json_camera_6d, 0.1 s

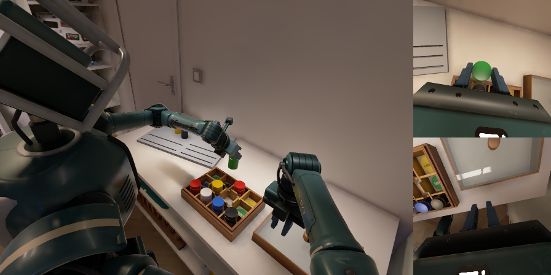R 197 241 543, -2 85 53, 70 39 -60, 20. L 113 66 831, 46 40 79, 69 40 -60, 42. Base. Camera 1500, 2 -85 -53
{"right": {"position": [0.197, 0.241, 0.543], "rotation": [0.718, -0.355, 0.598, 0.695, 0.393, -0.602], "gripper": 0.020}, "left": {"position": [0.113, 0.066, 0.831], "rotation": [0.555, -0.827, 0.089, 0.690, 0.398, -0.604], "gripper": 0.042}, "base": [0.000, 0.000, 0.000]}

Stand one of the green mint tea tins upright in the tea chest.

{"right": {"position": [0.197, 0.241, 0.543], "rotation": [0.719, -0.356, 0.598, 0.695, 0.393, -0.602], "gripper": 0.020}, "left": {"position": [0.117, 0.089, 0.783], "rotation": [0.551, -0.829, 0.097, 0.695, 0.391, -0.604], "gripper": 0.032}, "base": [0.000, 0.000, 0.000]}
